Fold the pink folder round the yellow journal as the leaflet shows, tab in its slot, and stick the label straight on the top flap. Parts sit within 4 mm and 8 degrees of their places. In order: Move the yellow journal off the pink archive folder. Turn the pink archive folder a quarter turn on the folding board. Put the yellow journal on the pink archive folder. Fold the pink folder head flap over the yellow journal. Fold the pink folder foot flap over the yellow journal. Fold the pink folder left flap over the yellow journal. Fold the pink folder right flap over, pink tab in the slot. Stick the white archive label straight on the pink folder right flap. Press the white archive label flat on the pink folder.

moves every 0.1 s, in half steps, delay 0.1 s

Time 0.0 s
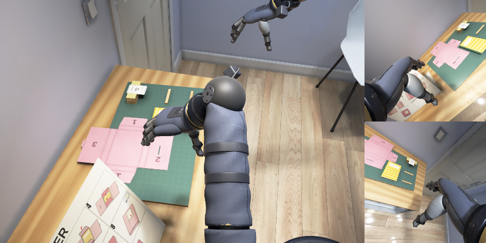C547 R552652477500600500410500543096t515488623i521606624m504606625r487607622l472604602e653587473 L495647369500600500590500457096t515512623i521394624m504394625r487393622l472396602e523634286

hold
B500500496
B500500487
B500500473
R503500503 L501500504 B500500460
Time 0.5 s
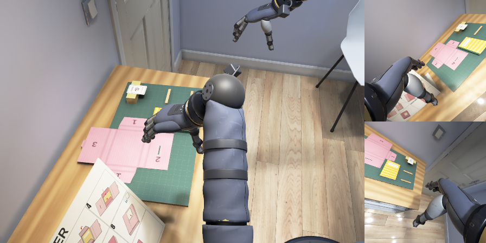C547 R555652479500600500411500545096t515488623i521606624m504606625r487607622l472604602e655587473 L495647373500600500589500455096t515512623i521394624m504394625r487393622l472396602e522634288

B500500448
B500500439
R504500503 L504498503 B500500432
B500500428
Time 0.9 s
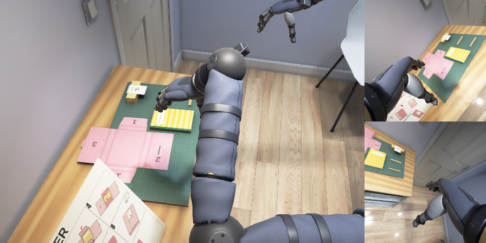C547 R579652492500600500419500559096t515488623i521606624m504606625r487607622l472604602e674587470 L502647397500600500581500441096t515512623i521394624m504394625r487393622l472396602e514634307

B500500425
R502500499 B500500425
L500500500 B500500428
B500500434
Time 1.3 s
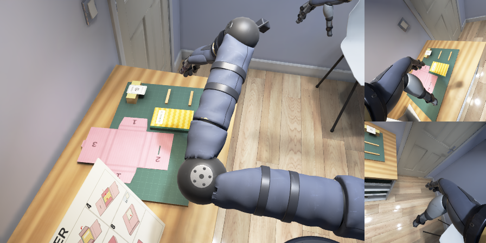C547 R613652503500600500435500576096t515488623i521606624m504606625r487607622l472604602e701587460 L517647428500600500565500424096t515512623i521394624m504394625r487393622l472396602e509634337

B500500441
B500500450
L498500496 B500500462
R496498499 B500500474
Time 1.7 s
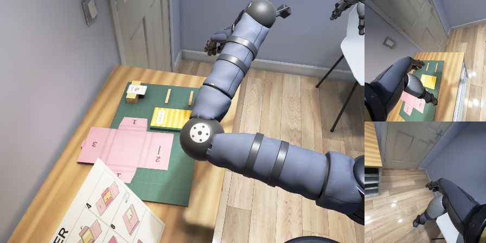C547 R640652506500600500449500586096t515488623i521606624m504606625r487607622l472604602e721587447 L533647449500600500551500414096t515512623i521394624m504394625r487393622l472396602e509634362

L497500498 B500500488
R494500498 L495500496 B505500497
B516500501
B529500501
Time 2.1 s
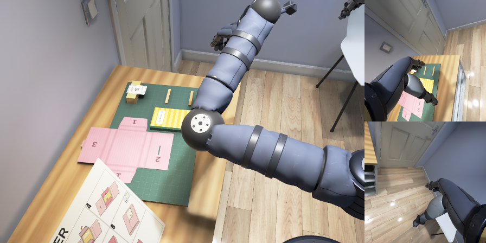C547 R644651507500600500452499587096t515488623i521606624m504606625r487607622l472604602e723587446 L535646453500600500548500413096t515512623i521394624m504394625r487393622l472396602e508634371

B542500501
B552500501
B558500501
R499500502 B560500501
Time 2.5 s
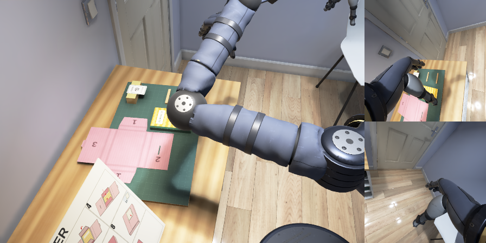C547 R635652524500600500451500587096t515488623i521606624m504606625r487607622l472604602e716587459 L526647470500600500549500413096t515512623i521394624m504394625r487393622l472396602e501634383

B559500500
B554500500
B546500500
B536500500
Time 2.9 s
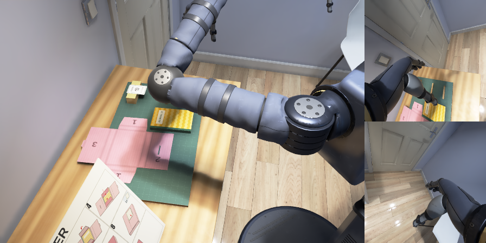C547 R622652546500600500451500587096t515488623i521606624m504606625r487607622l472604602e704587481 L513647492500600499549499413096t515512623i521394624m504394625r487393622l472396602e489634405

B523500500
B509500501
B500500507
B498500518
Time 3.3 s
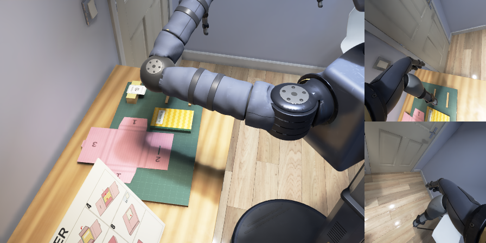C547 R618652554500600500451501587096t515488623i521606624m504606625r487607622l472604602e698587491 L509647499500600499549499413096t515512623i521394624m504394625r487393622l472396602e484634415

B499500530
R493502502 L493504502 B500500541
B501500551
R496500499 B500500560
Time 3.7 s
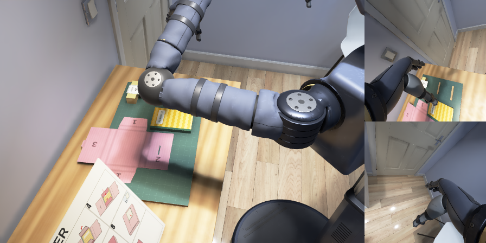C547 R602652552500600500443500582096t515488623i521606624m504606625r487607622l472604602e690587497 L499647487500600500557500418096t515512623i521394624m504394625r487393622l472396602e482634403

L500498494 B500500566
B500500572
R499498499 B500500575
B500500577
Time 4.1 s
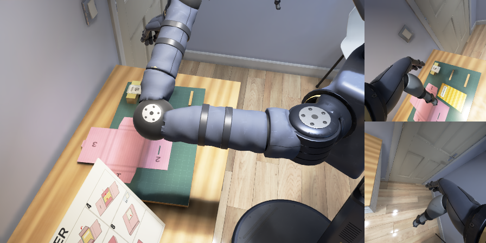C547 R570652545500600500427500568096t515488623i521606624m504606625r487607622l472604602e668587509 L483647460500600500573500432096t515512623i521394624m504394625r487393622l472396602e483634376

B500500577
B500500575
B500500571
B500500566
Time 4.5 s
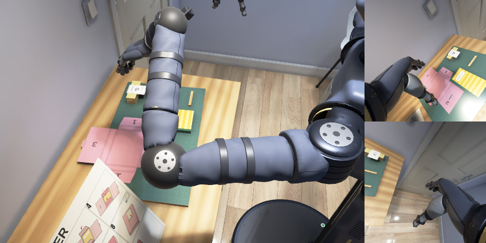C547 R536652530500600500413500550096t515488623i521606624m504606625r487607622l472604602e640587518 L471647427500600500587500450096t515512623i521394624m504394625r487393622l472396602e491634346

B500500558
B500500549
R502500501 B500500539
B500500529
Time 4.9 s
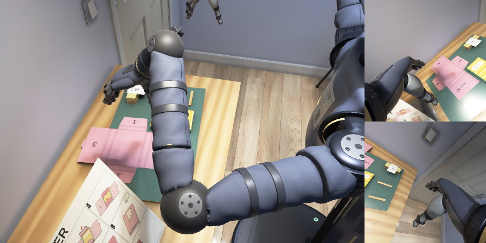C547 R514652515500600500406500534096t515488623i521606624m504606625r487607622l472604602e617587520 L467647402500600500594500466096t515512623i521394624m504394625r487393622l472396602e502634324

R503500503 L503498503 B500500517
R503500505 L501500506
hold
L500500502
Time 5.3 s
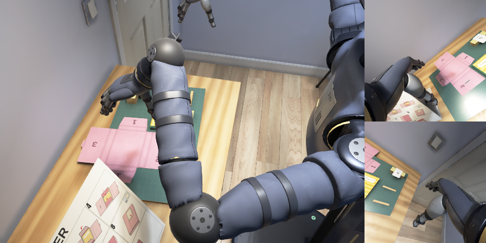C547 R509652510500600500405500530096t515488623i521606624m504606625r487607622l472604602e610587520 L467647396500600500595500470096t515512623i521394624m504394625r487393622l472396602e506634317

hold
hold
hold
R503500504
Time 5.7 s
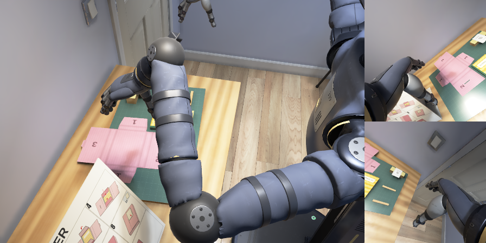C547 R509652511500600500405500530096t515488623i521606624m504606625r487607622l472604602e610587520 L467647396500600500595500470096t515512623i521394624m504394625r487393622l472396602e506634318

R511498512
R521494522
R533494534502500502500
R544494544
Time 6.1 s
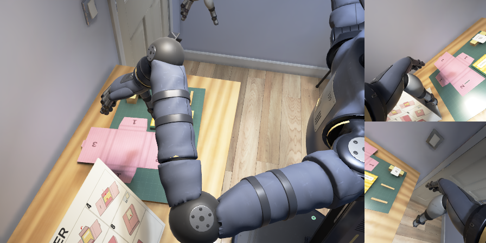C547 R512651514500600500405500530096t515488623i521606624m504606625r487607622l472604602e613589521 L467647396500600500595500470096t515512623i521394624m504394625r487393622l472396602e506634318

R554500548500498500500e561538520
R558506546498494500500e567550521
R558514537496490501500e568568525
R556524526496486501500e562580524
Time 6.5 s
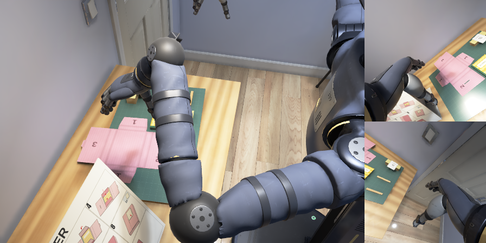C547 R524652524498600500404499528096t515488623i521606624m504606625r487607622l472604602e627597526 L467647396500600500595500470096t515512623i521394624m504394625r487393622l472396602e506634318

R549532511495480503500e553594522
R535538493495474503500
R521540473495470505500
R506538458495464507500
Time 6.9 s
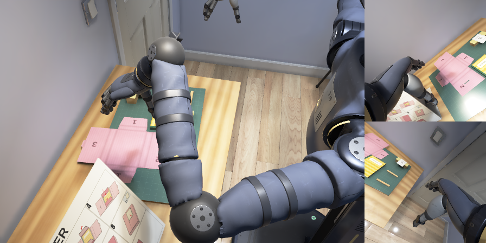C547 R533659525496600495401497511096t515488623i521606624m504606625r487607622l472604602e638618531 L468647396500600500595500470096t515512623i521394624m504394625r487393622l472396602e506634318

R493534444496460509500e484600509
R485528436498458511500e475592505
R480516429500458512500
R478508429502460512500 L500500500
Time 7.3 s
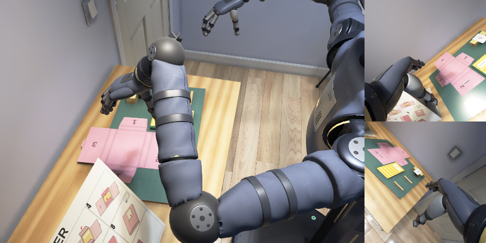C547 R531666512490599491402489481096t515488623i521606624m504606625r487607622l472604602e636641533 L467647396500600500595500470096t515512623i521394624m504394625r487393622l472396602e506634318

R477502433502464512500
R480500443502470510500
R485498456504476509500
R490498469503484505500
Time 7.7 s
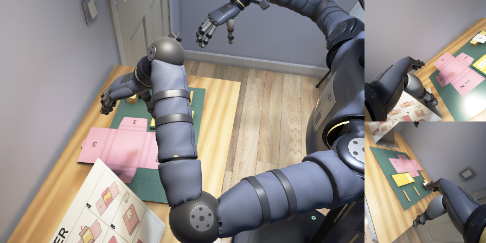C547 R526666499485598490412482457096t515488623i521606624m504606625r487607622l472604602e626655533 L467647396500600500595500470096t515512623i521394624m504394625r487393622l472396602e506634318

R495498485
R499498496498498502500
hold
hold
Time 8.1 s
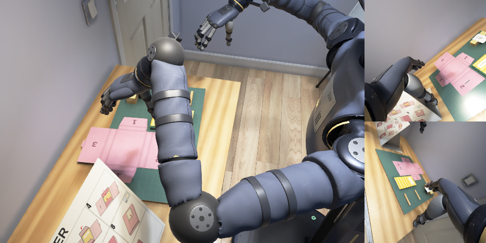C547 R525666496483598490415480452096t515488623i521606624m504606625r487607622l472604602e622657532 L467647396500600500595500470096t515512623i521394624m504394625r487393622l472396602e506634318

hold
Lt500501500i500499500
Lt500506498i500493497m500496498r500499499
Lt500514493i500484491m500489494r500492496l500496497
Lt502520487i500479485m500481487r500484490l499489492
Lt500518486m500482486r500482488l498486488
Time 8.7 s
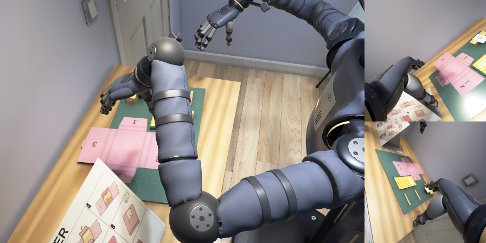C547 R526666496483598490415480452096t515488623i521606624m504606625r487607622l472604602e623657532 L467647396500600500595500470096t515518621i521389622m504389623r487391620l472395602e506634318

Lt497510490i500490490r500489491l498485487
Lt499504496i500495495m500494495r500493494
Lt500501498r500495495
Ll499496496
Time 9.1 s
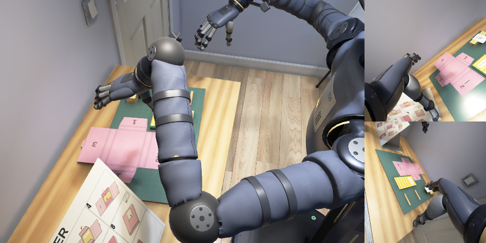C547 R526666496483598490415480452096t515488623i521606624m504606625r487607622l472604602e623657532 L467647396500600500595500470096t514536607i521371608m504371609r487373608l470380589e506634318

Rt500499500i500501500 Ll499496495
Rt500494498i500507497m500504498r500502499
Rt500486493i500515492m500511494r500508496l500504497
Rt502481488i500521485m500517489r500516490l499511492
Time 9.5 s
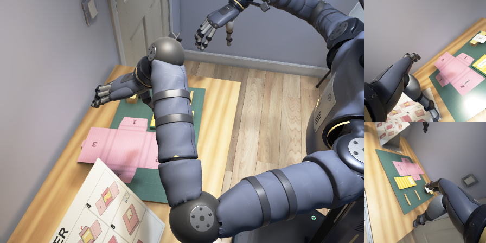C547 R526666496483598490415480452096t515486622i521607624m504607625r487607621l472604602e623657532 L467647396500600500595500470096t515536606i521370607m504370608r487370604l469376584e506634318

Rt501483487i500517487m500516488r500517488l499515488
Rt499490491i500510491l498515486
Rt499496495i500505494m500508493r500507494
Rt499498497i500502497r500506495
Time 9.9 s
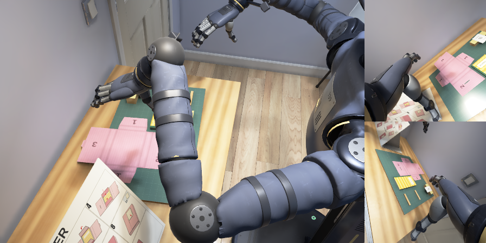C547 R526666496483598490415480452096t516466609i521627610m504626612r487625609l471618591e623657532 L467647396500600500595500470096t515536606i521370607m504370608r487370604l469375583e506634318

Rr500504496l499504496
R487508486502492498500t500507506i500491508m500491508r500491507l501495505
R462526461503476495500t500512510i500488510m500488510r500488510l501495505
R441540438505464493500t500511509i500488510m500487510r500488509l501494506
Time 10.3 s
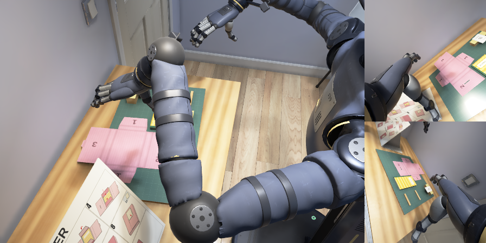C547 R525666495483598490416480450096t515465608i521627609m504629610r487628607l470621588e620659532 L468647396500600500595500470096t515536606i521370607m504370608r487370604l469375583e506634318

R433544430507460493500t500509506i500494504m500494504l501496504
R435546429507460495500t500502502i500498500m500499500r500497502
R439546431505460497500t500503501i500494502m500497500l500498502
R440546432505460497500t500497498i500499501m500498501
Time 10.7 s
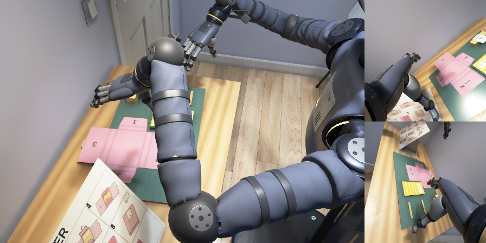C547 R511676480492599490433487427096t515478618i521616618m504617619r487616616l472614595e596669525 L467647396500600500595500470096t515536606i521370607m504370608r487370604l469375583e506634318

R440548434507460496500t500499500
R440552432509460496500t500504502m500501500
R440554434509460496500t500514505i500494502m500497501
R445558438508460498500t500501500i501500500m500500501
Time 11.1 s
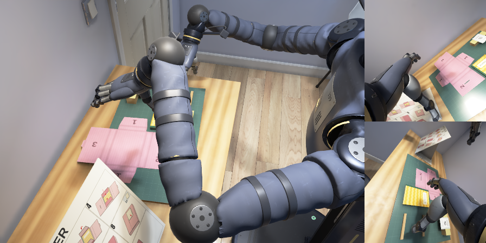C547 R498687466498600494458494409096t515478618i521615619m504615620r487616616l472613596e575672513 L467647396500600500595500470096t515536606i521370607m504370608r487370604l469375583e506634318

R452568444508460500500i500502499
R466560460506468501500i500503499
R484530481504484501500
hold
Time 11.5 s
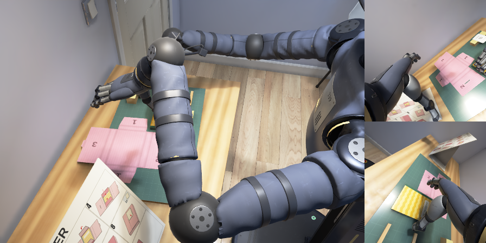C547 R488701454501600500486500401096t515480618i521615619m504615621r487616616l472613596e561672500 L467647396500600500595500470096t515536606i521370607m504370608r487370604l469375583e506634318

R502498502500500500500
hold
hold
hold
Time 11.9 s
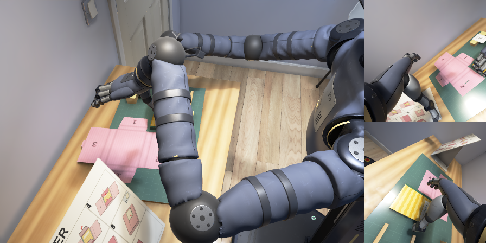C547 R488701454500600500488500401096t515479618i521615619m504615621r487616616l472613596e560672499 L467647396500600500595500470096t515536606i521370607m504370608r487370604l469375583e506634318

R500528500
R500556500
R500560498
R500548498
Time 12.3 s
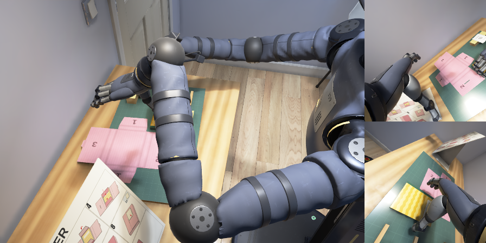C547 R488707454501600500488501401096t515479618i521615619m504615621r487616616l472613596e561674498 L467647396500600500595500470096t515536606i521370607m504370608r487370604l469375583e506634318

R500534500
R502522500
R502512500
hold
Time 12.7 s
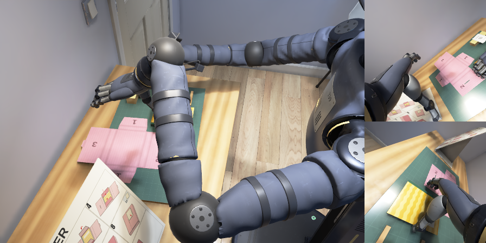C547 R487715454500600501488501401096t515477617i521615619m504615621r487616616l472613596e562677497 L467647396500600500595500470096t515536606i521370607m504370608r487370604l469375583e506634318

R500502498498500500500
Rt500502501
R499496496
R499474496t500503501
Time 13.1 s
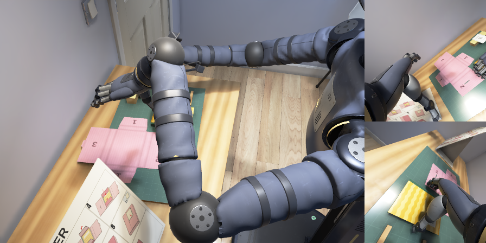C547 R488716454500600501488501401096t515477617i521615619m504615621r487616616l472613596e562677497 L467647396500600500595500470096t515536606i521370607m504370608r487370604l469375583e506634318

R500454500
R501460514t500504501
R504486528t500501500
R502514522t500499500
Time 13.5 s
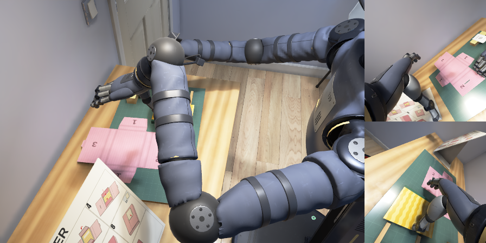C547 R488709455500600500488500401096t515480618i521615619m504615621r487616616l472613596e561675498 L467647396500600500595500470096t515536606i521370607m504370608r487370604l469375583e506634318

R502536508
R500536500
R500524498
hold
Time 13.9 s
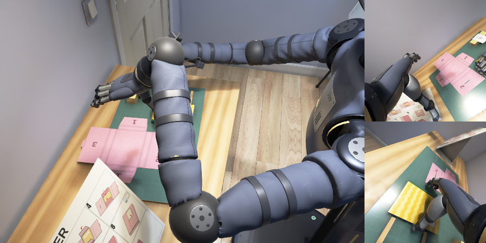C547 R488715458500600500488500401096t515478618i521615619m504615621r487616616l472613596e563677498 L467647396500600500595500470096t515536606i521370607m504370608r487370604l469375583e506634318

R502502500
Rt500501500
hold
R500496500
R500474500
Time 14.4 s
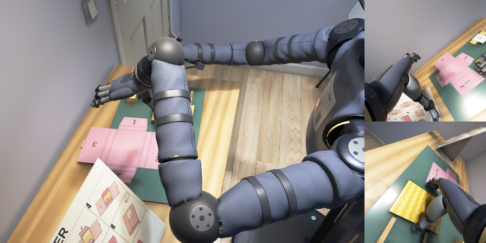C547 R488716458500600500488500401096t515479618i521615619m504615621r487616616l472613596e563677498 L467647396500600500595500470096t515536606i521370607m504370608r487370604l469375583e506634318

R500454502
R500462512e496478513
R502488520
R501516516
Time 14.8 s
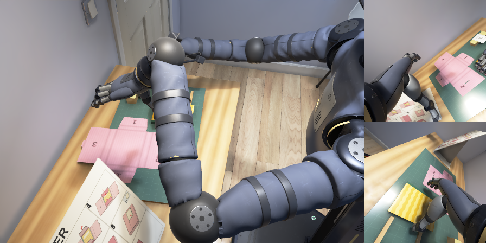C547 R488709458500600500488500401096t515479618i521615619m504615621r487616616l472613596e562674500 L467647396500600500595500470096t515536606i521370607m504370608r487370604l469375583e506634318

R501536506
R500534500
R500524498
hold
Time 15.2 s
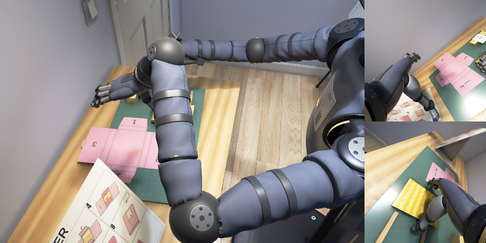C547 R488714461500600500488500401096t515479618i521615619m504615621r487616616l472613596e563676500 L467647396500600500595500470096t515536606i521370607m504370608r487370604l469375583e506634318

hold
R500500502
hold
Rt500504503i500496503m500495503r500496503l500496503
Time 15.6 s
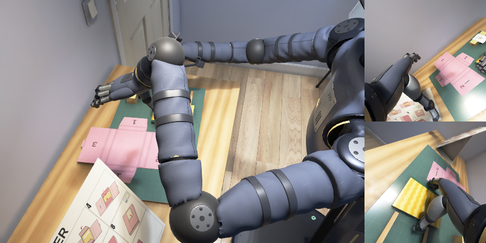C547 R488716460500600500488500401096t515479618i521615619m504615621r487616616l472613596e564676500 L467647396500600500595500470096t515536606i521370607m504370608r487370604l469375583e506634318

Rt500511506i500489506m500487505r500488505l500489507
Ri500487506m500487504r500487504
Rt500511503i500492503m500488502r500489502l501492505
Rt500504501i500501499m500496501
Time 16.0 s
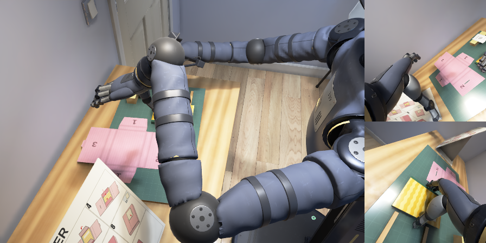C547 R488715460500600500488500401096t515487623i521605624m504607624r487605621l472604602e564676500 L467647396500600500595500470096t515536606i521370607m504370608r487370604l469375583e506634318

Rt500498499m500495501r500498501l500500501
Rt500505501i500492502m500496501r500497501l500496502
Rt500514503i499488504m500494501
R500500502t500522504i499485504m500492501r500496501
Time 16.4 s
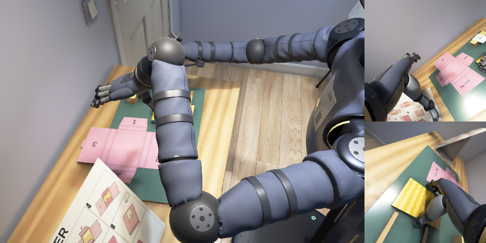C547 R488715460500600499488499401096t515489623i521604624m504604625r487602621l472599605e564676500 L467647396500600500595500470096t515536606i521370607m504370608r487370604l469375583e506634318

R500492502t500517504i500489503m500494501
R501478506t500518504i500485502m500493500l500498501 L497508505498502500500
R508452529r501498500 L483546526487516505500
R517434556500502500500t500522504 L469588549475532509500
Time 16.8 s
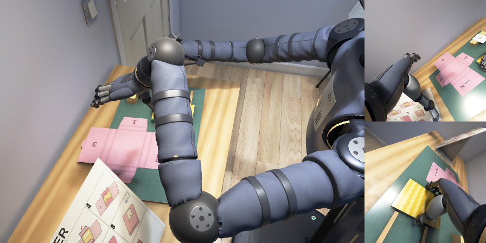C547 R488713461500600500488500401096t516489624i521602626m504601625r487601622l473595607e564675500 L467648397500600499595500469096t515536606i521370607m504370608r487370604l469375583e506634318

R522444579500504500500t500526504i500487501m500494500r500498500 L463608560472540514500
R525460593r500497501 L463612562473540518500
R530474598500502500500t499523504m500493501 L465614558473540520500e494538542
R530480600500504500500t499519503i500488502 L466614554476540521500e496536542
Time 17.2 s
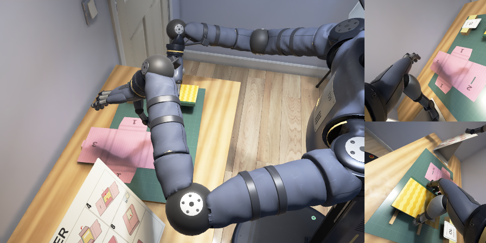C547 R493702477500600500486500401096t516490624i521601624m504601625r487601622l472594607e568670509 L459669408489598481584499445096t515536606i521370607m504370608r487370604l469375583e503642327

R530484600t499516503i500489502m500494500r500498500 L469616549478540523500e499540537
R527488595500504498500t499514503i500491502m500495500r500499500 L473620546478540525500
R518494558t499513503i500492502m500496500 L475622540481540526500
R506496519502500500500t499511503i500493502 L482616530483538526500
